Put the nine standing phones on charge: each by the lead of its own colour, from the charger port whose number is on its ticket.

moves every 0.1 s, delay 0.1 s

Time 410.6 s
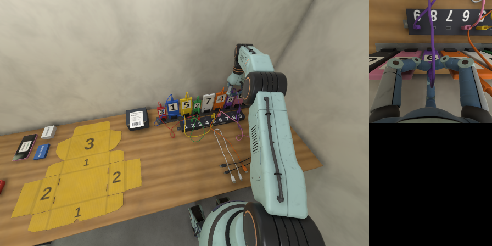C554 R569649412503599485404507527009t500489629i511504629m487508630e557573336

hold
hold
Rt500497501i502502501m500500501
R500499500501500500500t500496502i503503502m499501502
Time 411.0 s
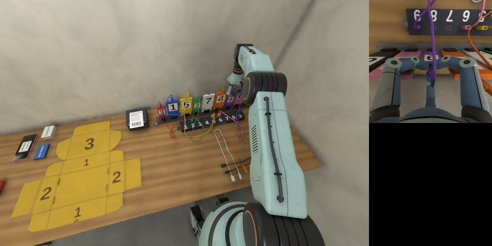C554 R569649411503599485404507527011t500487629i512505629m487508630e557573336

R500498500503500501500t500496503i503503503
R499497500507500502500t500497503m499501502
R499495500511500502500
R499491500510500501500i501501501m499500501
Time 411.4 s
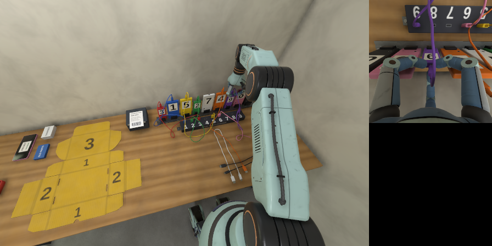C554 R569648412501600496404501528018t500483633i515508632m485509632e557562333

R499490499506500501500t500505500i496498500m504497500
R500494500i496498500m504497500
R500497501t500505500i496498500
R500500500t500504500i496498500m504498500
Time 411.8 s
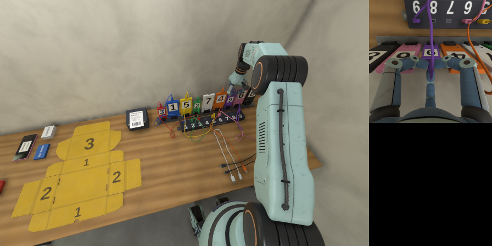C554 R569645412500600500404500528009t500488633i512506632m489506632e557557330

R499501500t500504500i496498500m504498500
Rt500500499i499500500m501500500
R500502500t500507495i490494492m510494492
R500503500t500514488i481489481m519489481
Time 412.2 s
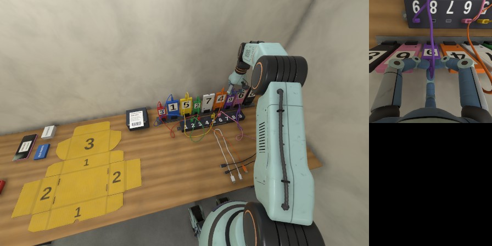C554 R569646412500600500404500528005t500490632i510505632m490505632e557557331

Rt500519484i476486474m524486474
R500502500
R500503500
R500504500
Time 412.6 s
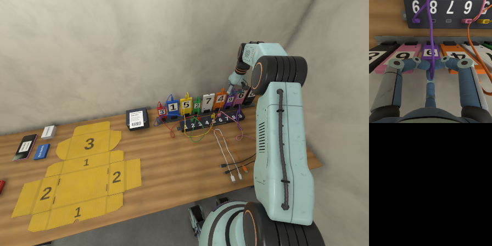C554 R569646412500600500404500528005t500490631i510506632m490506632e557557331

R500507500
R500510500
R500514500
R500517500
R500516500
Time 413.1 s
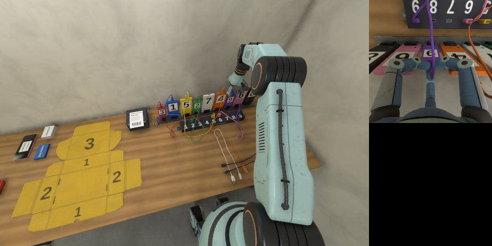C554 R569647412500600500404500528006t500490631i510506631m490506631e557558331

R500514500
R500511500499500500500t500514490i480489483m519488484
R500509500t500505497i492496495m508495496
Rt500499500i500501500m500500501
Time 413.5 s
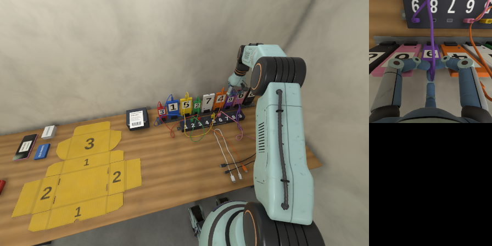C554 R569648412500600501404500528006t500490630i510506632m490506630e557558331

R500508500t500496500i502502500m498501500
R500505500t500494500i504503500m496502500
R500499500t500492502i506503501m494503501
R500497500
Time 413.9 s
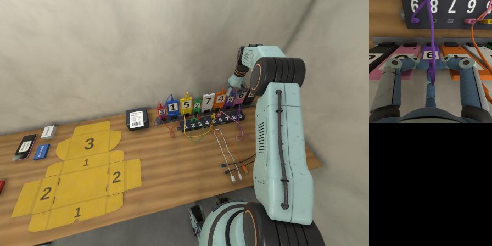C554 R569649412500600500404500528015t500485631i514508632m487508631e557558331

R500498500t500497502i502501501
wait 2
Rm500500501
hold
R499499500
hold
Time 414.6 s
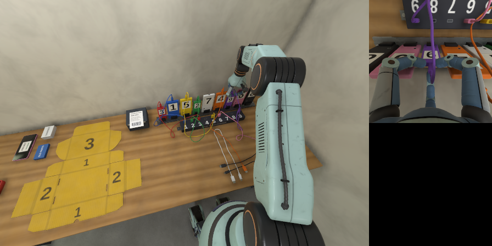C554 R569648412500600500404500528021t500482633i516509633m484510633e557558331

hold
hold
R500487500
R500473499
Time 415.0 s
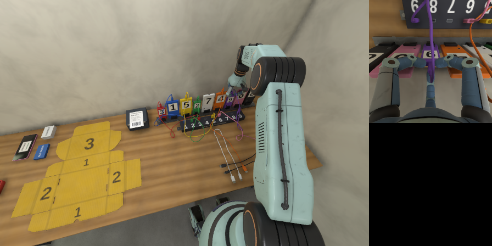C554 R569646412500600500404500528021t500482633i516509633m484510633e557557330

R500465497
R501464492
R502467478499500500500
R503470464499503500500
